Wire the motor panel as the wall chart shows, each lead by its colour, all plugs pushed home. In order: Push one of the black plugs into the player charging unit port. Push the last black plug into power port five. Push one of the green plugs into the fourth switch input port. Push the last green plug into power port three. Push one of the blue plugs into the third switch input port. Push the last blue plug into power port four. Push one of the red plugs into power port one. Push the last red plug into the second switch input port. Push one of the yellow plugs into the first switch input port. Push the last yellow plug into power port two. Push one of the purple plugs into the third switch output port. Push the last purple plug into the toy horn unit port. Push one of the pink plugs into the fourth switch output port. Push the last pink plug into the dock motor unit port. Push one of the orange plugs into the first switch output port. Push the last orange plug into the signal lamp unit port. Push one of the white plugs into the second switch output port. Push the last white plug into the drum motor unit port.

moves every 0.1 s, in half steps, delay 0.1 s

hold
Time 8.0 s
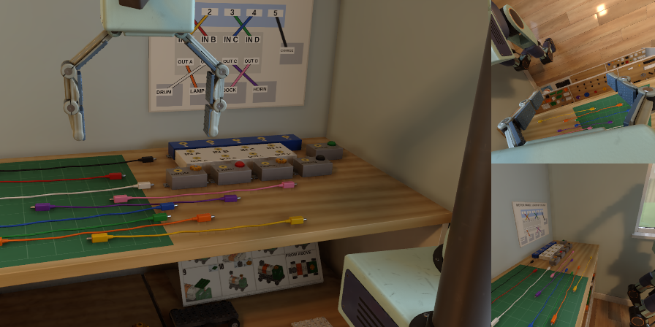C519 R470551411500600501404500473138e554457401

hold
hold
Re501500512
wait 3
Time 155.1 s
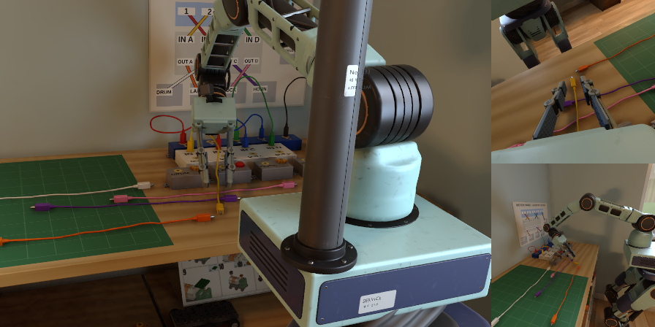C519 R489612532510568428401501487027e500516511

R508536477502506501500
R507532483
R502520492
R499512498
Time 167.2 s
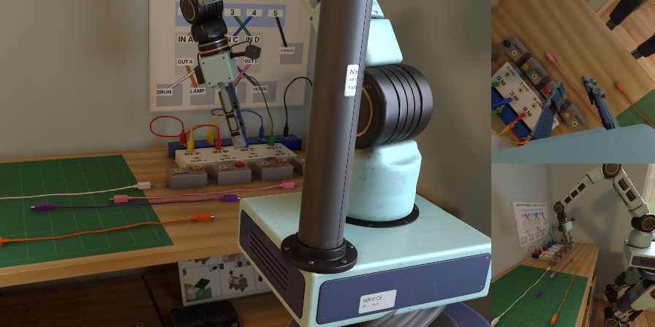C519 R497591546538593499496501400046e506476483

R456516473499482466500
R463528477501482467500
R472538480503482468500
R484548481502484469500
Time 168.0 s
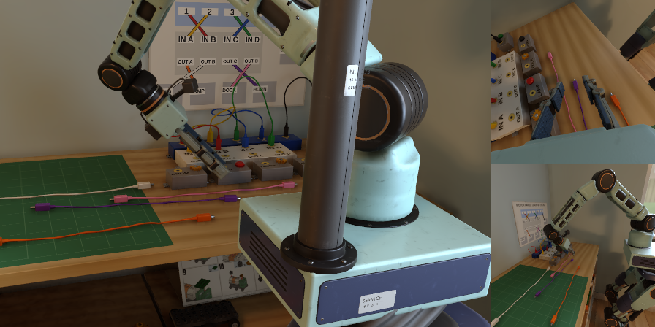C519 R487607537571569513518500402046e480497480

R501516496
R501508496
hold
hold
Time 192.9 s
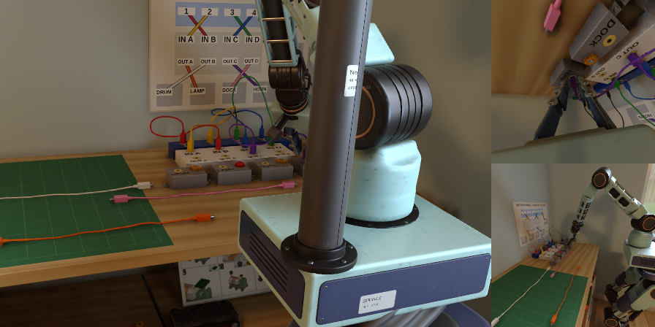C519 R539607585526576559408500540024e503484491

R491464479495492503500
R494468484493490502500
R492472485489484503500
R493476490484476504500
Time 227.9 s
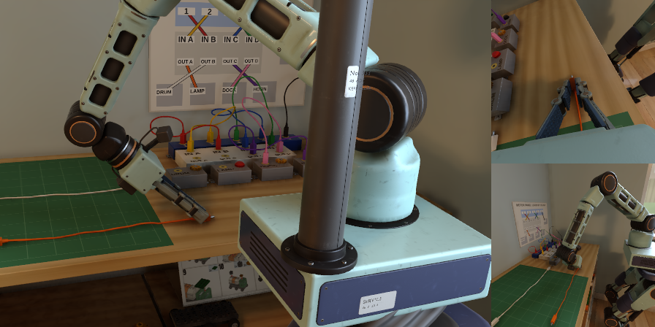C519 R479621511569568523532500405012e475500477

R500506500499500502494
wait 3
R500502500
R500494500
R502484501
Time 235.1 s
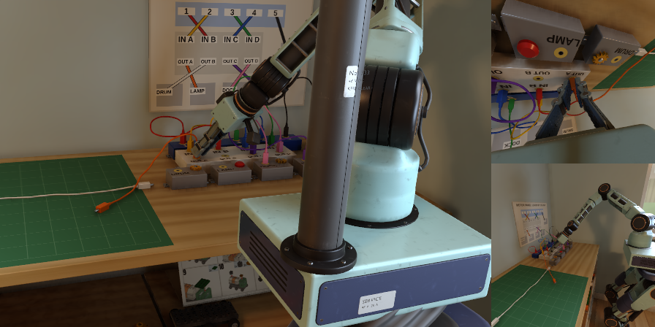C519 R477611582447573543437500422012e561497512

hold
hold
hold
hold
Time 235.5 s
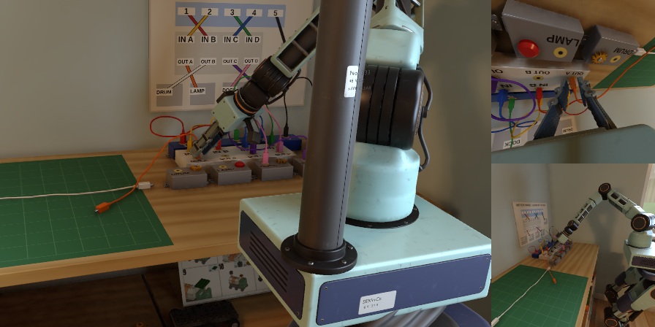C519 R477611581447573543437500422024e561497511

hold
R502496499
R505490497
R510482493
R513474489
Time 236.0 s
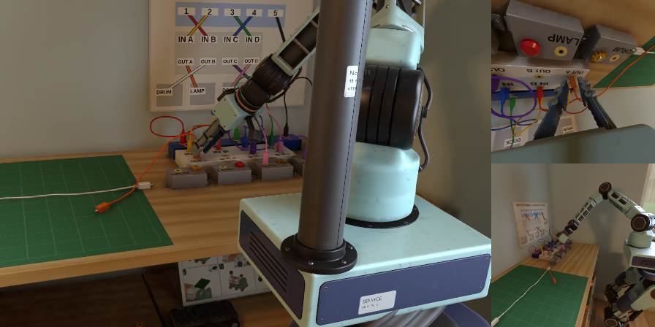C519 R478608581447573543437500422024e562495510

R518464486499502498500
R521454483495506495500
R519452478492510492500
R517454478489514489500
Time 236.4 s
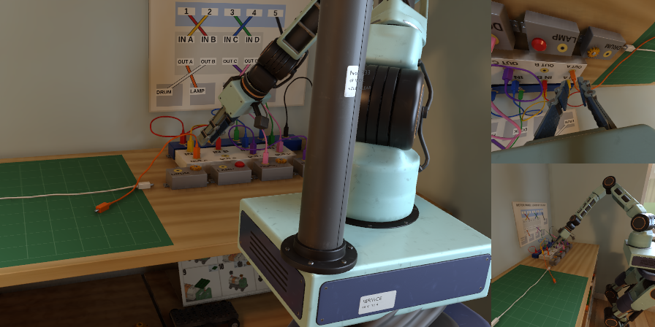C519 R482599577452576543434500425024e558483501

R512460470484518483500
R506466462482522483500
R500472454482524483522e386452427
R501484444478524481500e400468433
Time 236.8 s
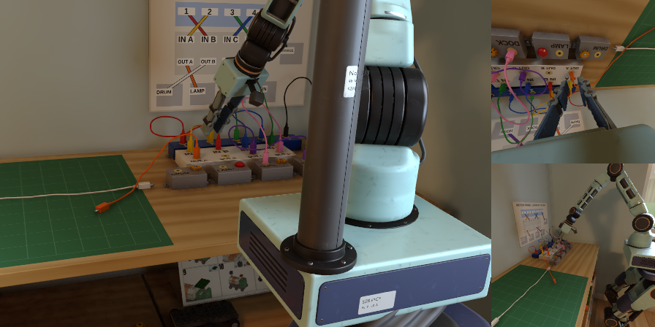C519 R484592569467586539423499436027e535469486

R497492435476526481500e411478438
R493498428476526481500
R494500426476526483500
R494502426473526484500
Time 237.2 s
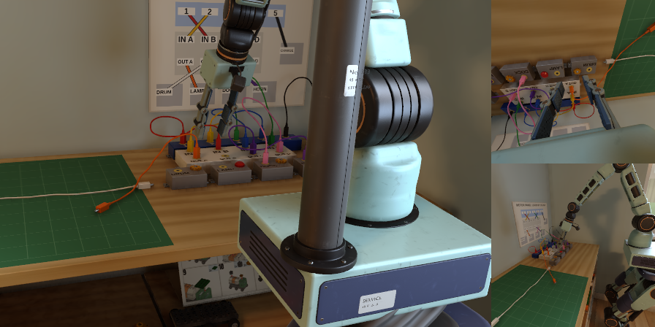C519 R483591553484595527413499451046e520465474

R491502427473526486500
R489502426473526486500
R488502432472524488500
R483504441472524490500
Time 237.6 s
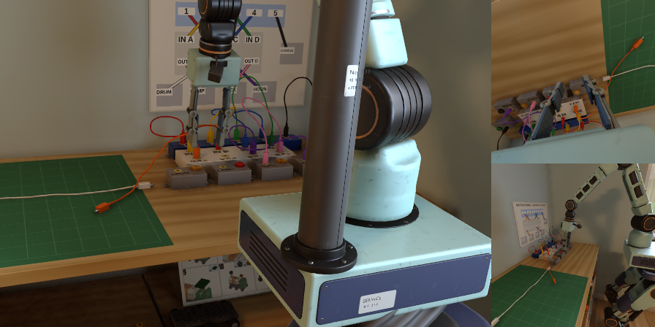C519 R481591538497599510405500469046e514466470

R473506455471524492500
R463506477472524494500
R452506495472526496500
R445508512470524496500
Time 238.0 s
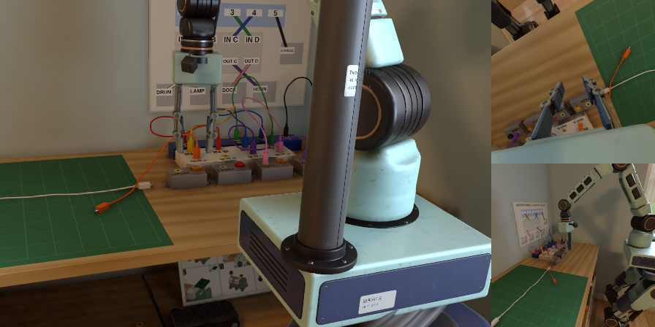C519 R473592532501599489401500488046e506472476

R440508523471524498500
R436510528473524501500
R434510527472524503500
R435512523472524505500
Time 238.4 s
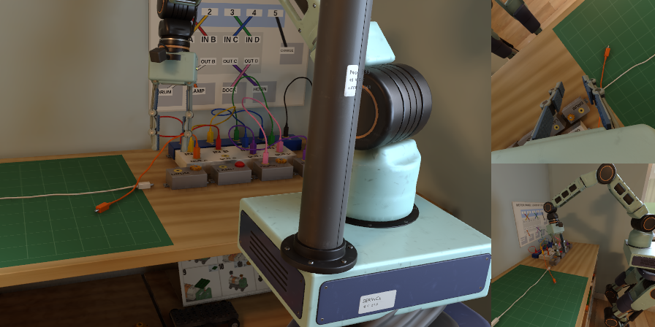C519 R459594537499594467400501507046e498488491

R442516515472526505500
R447520504473526507500
R451526490473524507500
R456530479475524509500
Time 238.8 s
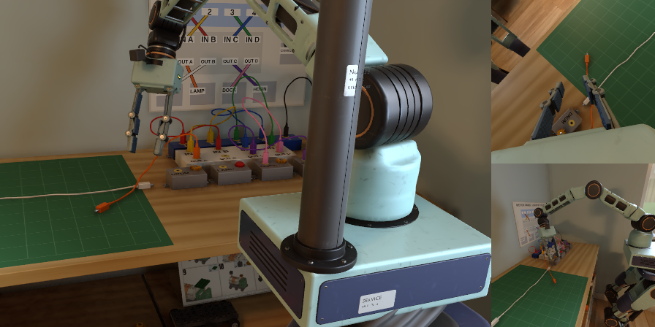C519 R447598538488585449403501525046e495505503

R459532474476524510500
R462532471476524510500
R464532471478522511500
R468530474483518508500
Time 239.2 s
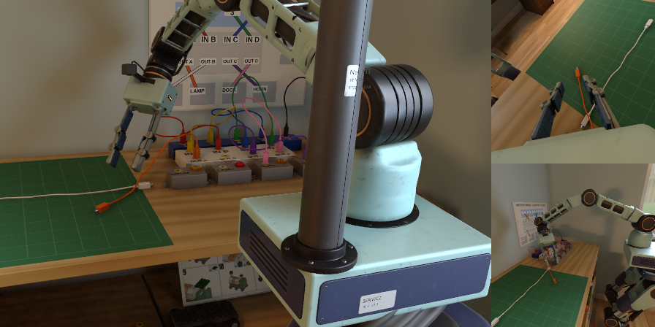C519 R439605532472574438409501542046e496512507

R475524478488512507500
R481518484495506505500
R488510490497504503500
R493504494
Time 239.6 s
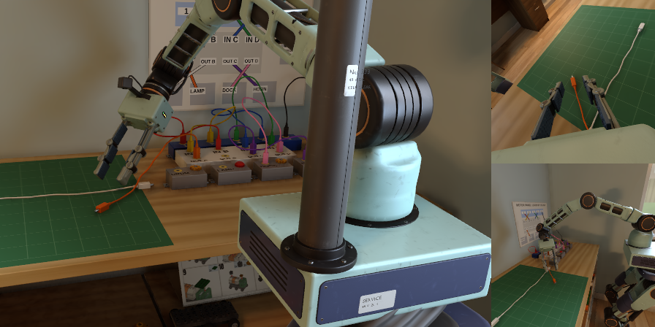C519 R434609528466569436412500547046e496515509

hold
hold
R501502498500500500481
R499506496
R495518488501498498500
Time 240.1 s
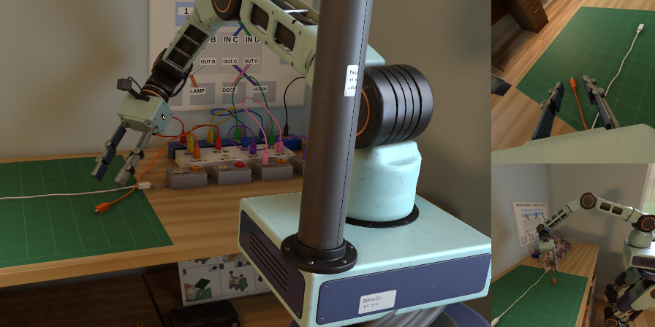C519 R434610528465568436412500548045e496515509

R493528481
R492534477502498501500
R494536478
R496530486500498500500
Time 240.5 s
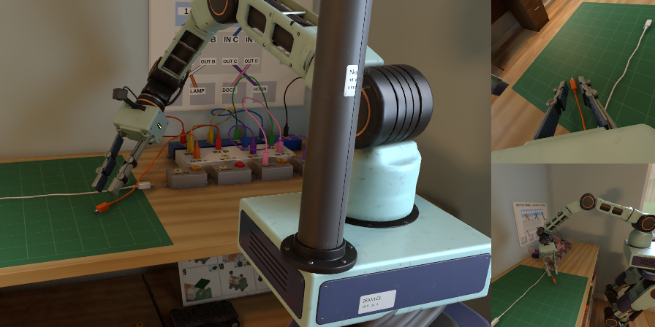C519 R433616523467569436411500546027e494517508

R498524493
R499514498
hold
hold
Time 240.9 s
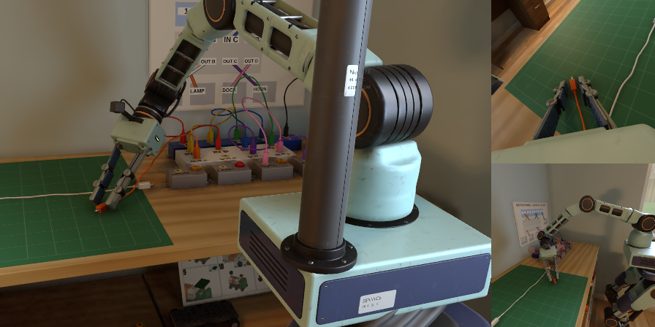C519 R432620522467569435411500545027e493519508

R499500502500500500485
hold
R500500500
hold
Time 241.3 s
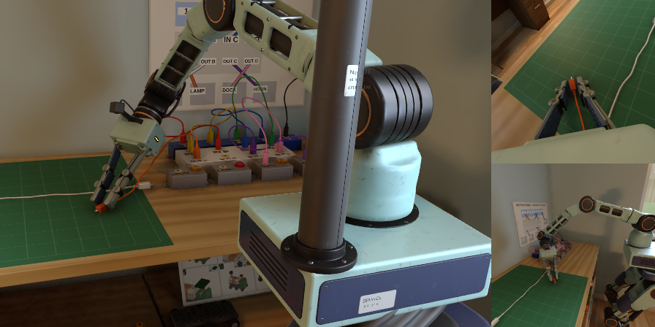C519 R432620522467569435411500545013e493520508

hold
R500504500
R500508500
R500512500
R500514500
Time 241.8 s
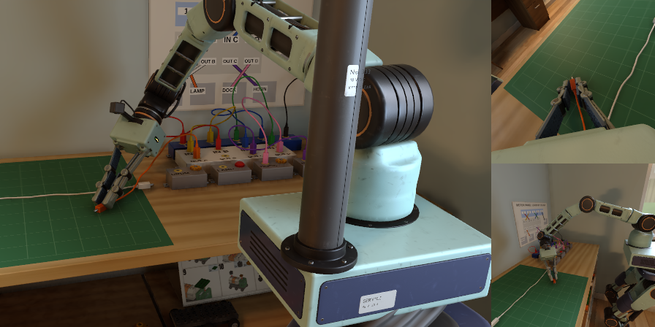C519 R432621522467569435411500545013e493520509

hold
hold
R501508498502500499493
R501508498502500499493
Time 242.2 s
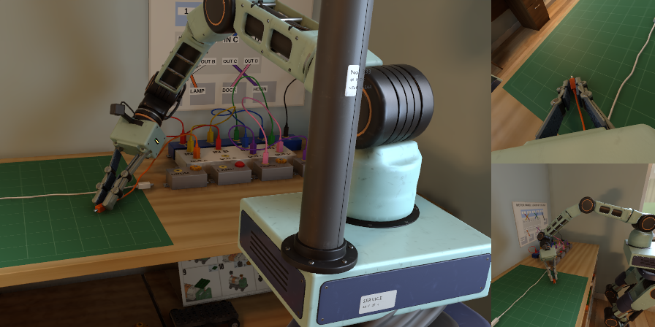C519 R432621522467568435411500545013e493520509

R500508500500500500494
hold
hold
hold
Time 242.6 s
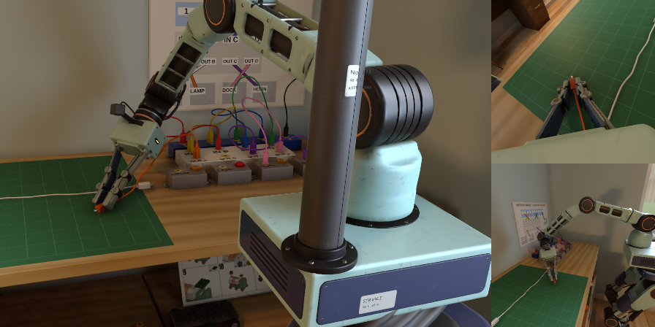C519 R432621522467568435411500545012e493521509

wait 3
R500504500
R501498502
R503488505502500499500
R506470508505500497500e496472486
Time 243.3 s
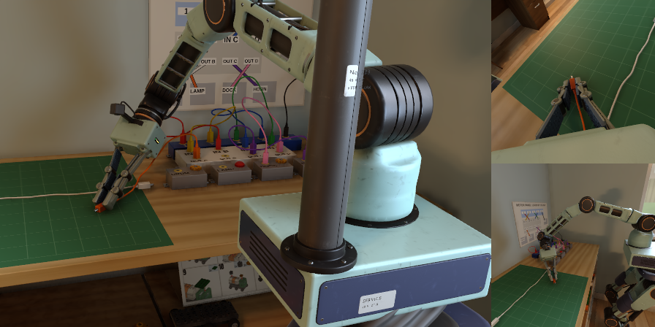C519 R432621523467569436411500545012e494519508

R507456510507500496500
R510448515515500492500
R515442521522498489500
R517438521527498487500
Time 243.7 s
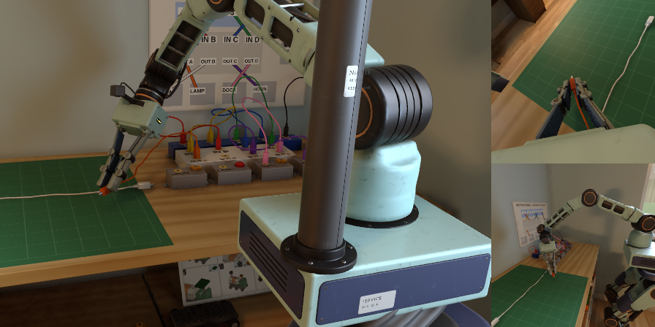C519 R435609526471577444411500545012e493507503

R518438524530500483500
R520444524532500482500
R526452526532498482500
R534464526534498482500
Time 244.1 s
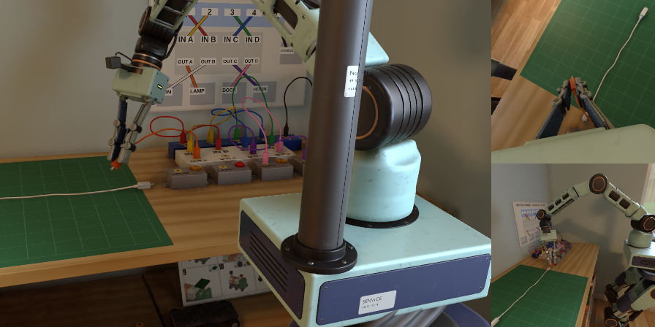C519 R439597532482591464411500545012e493492491

R542476528534500482500
R551490527534500482500
R558500529534498482500
R564506530534498481500
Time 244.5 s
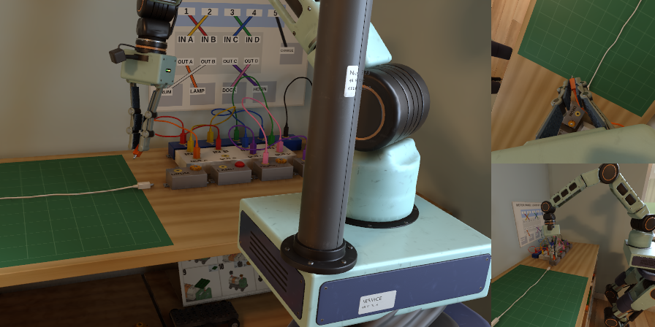C519 R450594538494599489410499544012e494482479

R566510531534500481500
R565512528534500482500
R565512528534500482500
R565512528534500482500
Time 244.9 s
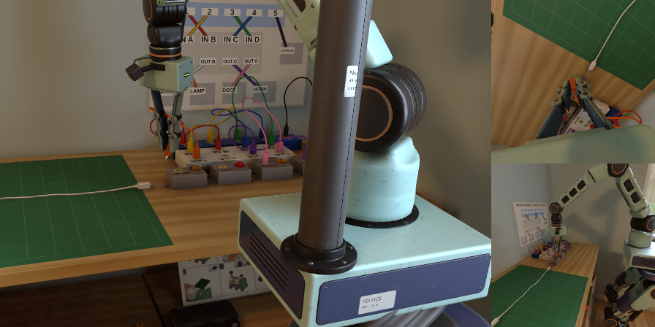C519 R465596545506599515410499544012e493477470

R562514530536498481500
R558518531536498481500
R553522532534500482500
R547524534534498482500
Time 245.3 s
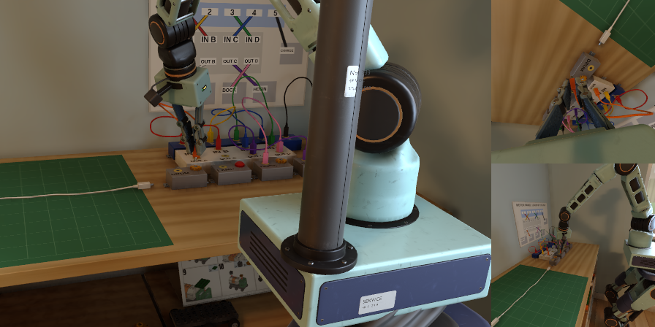C519 R478599551518590539410500543012e486479460

R539526538533498484500
R532524540528498487500
R529520545524498488500
R525516544519498491500
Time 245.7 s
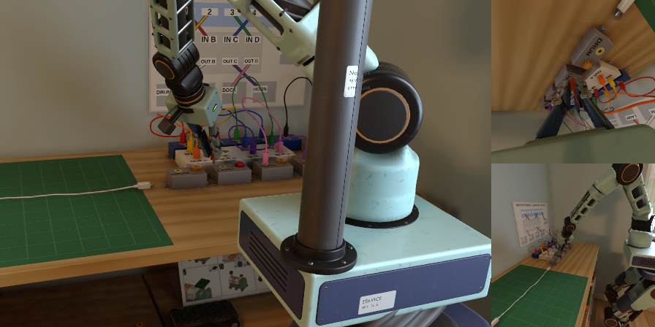C519 R485604560525578558409500541012e472491454

R518512538512498495500
R512508530
R509504521
R506502510
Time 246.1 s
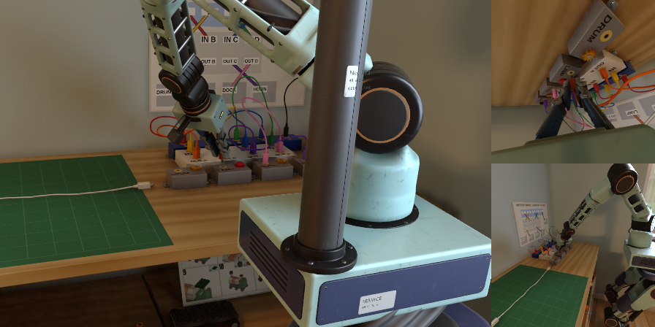C519 R488606567527574562408500540012e469496457

R503500503502500501500
hold
R500500500
hold
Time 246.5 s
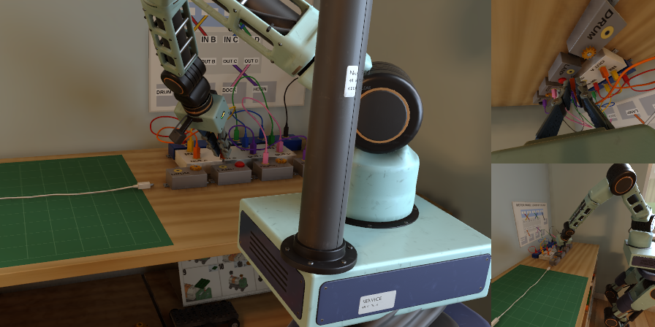C519 R489606567526574562408499540012e469497457

hold
hold
hold
R501502498
R499506498499500498500
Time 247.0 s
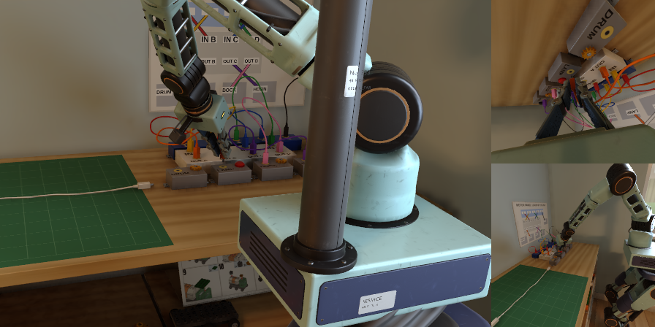C519 R489606567526574562408499540012e469497457

R498512499
R500514500
R500512500
R500510500
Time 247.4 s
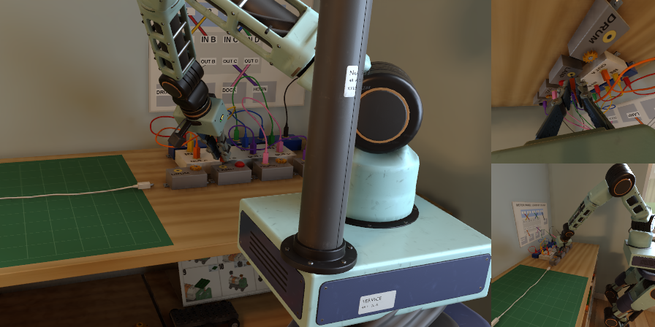C519 R488609567527574562408501540012e468499457

R500510500
R500512500
R500516500
R502520501
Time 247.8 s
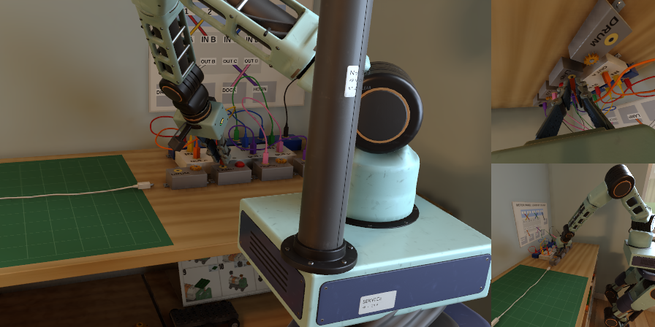C519 R488610567527573562408500540012e467501458

R502524501
R501528502
R500524500
R499526502
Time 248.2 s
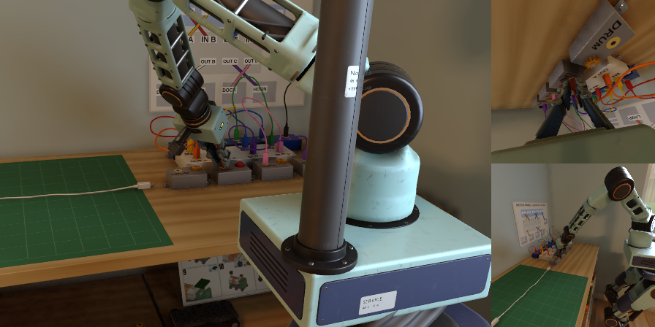C519 R488612567527572563408500540012e465503457

hold
hold
R500516500
R500506500
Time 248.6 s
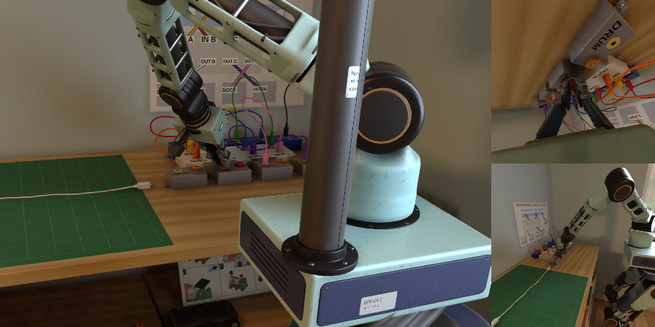C519 R488612567528572563408500540012e465503457

R501500498
R501498498
R501496498
hold
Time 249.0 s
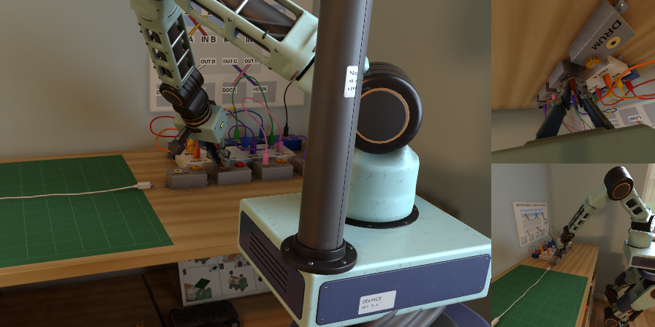C519 R488612567527573562408500540012e467501458

hold
R501498498500500500512
hold
hold
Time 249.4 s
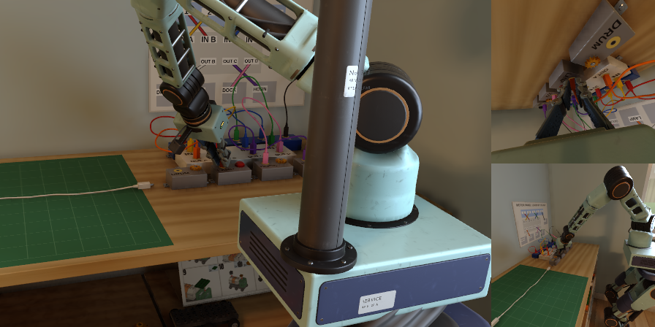C519 R489611567527574562408500540018e467501458

hold
hold
R498498499
R499496498
R497492495
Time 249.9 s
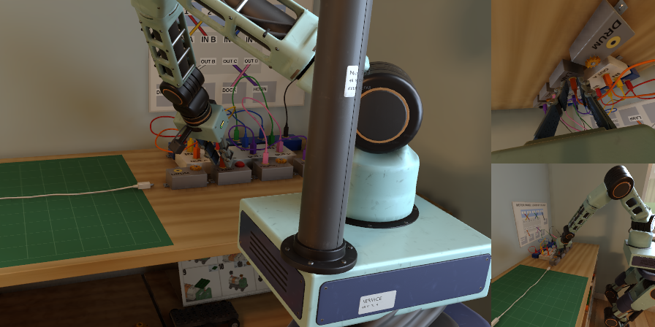C519 R488611567527574562408500540024e467500458

R496484491
R494474486
R493466481498498501500
R491460479496494501500
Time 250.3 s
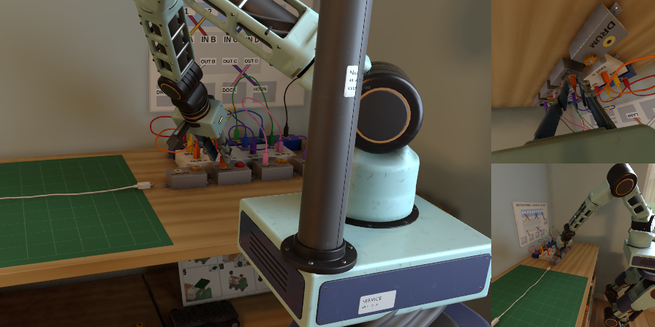C519 R487607564527574562408500539024e469496454

R491458479493488502500
R491458479491484504500
R493462481486480504500
R493468481482474503500
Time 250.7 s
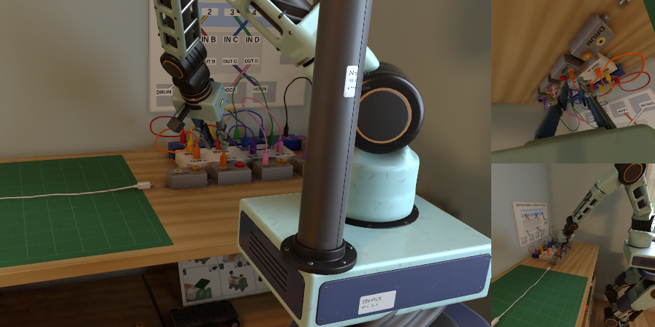C519 R485597560519578560405500530024e481482453

R493472479480470505522
R493480473480470505500
R493486467481470503500
R492492460479470500500
